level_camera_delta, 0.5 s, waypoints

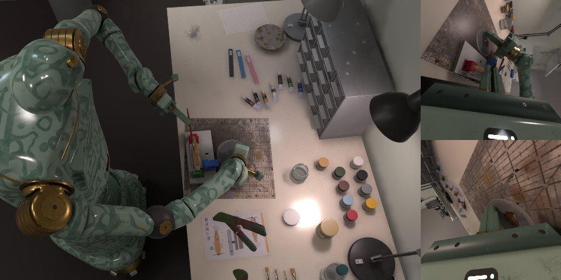R 156 1337 611, 23 67 70, -21 74 -64, 0. L -43 1241 671, 75 43 -51, 10 -83 -56, 4. Base. Camera 1354, 3 90 44, 100 -3 0

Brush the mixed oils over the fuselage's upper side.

R499508499498500501500 L499504530502499501496
